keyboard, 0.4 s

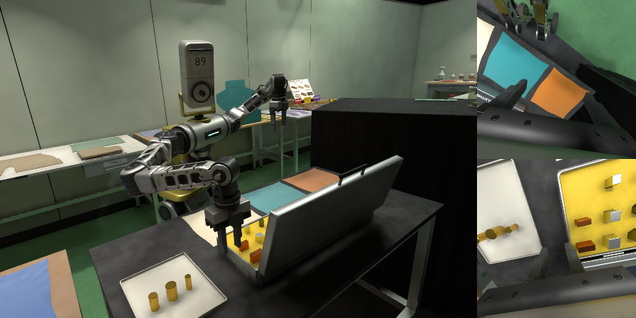R -46 442 630, 1 100 -1, 80 0 59, 33. L 180 275 1342, 0 100 0, 53 0 85, 110. Base. Camera 557, -2 31 95, 100 6 0

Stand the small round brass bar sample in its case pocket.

R> a72 f5 s17 x8
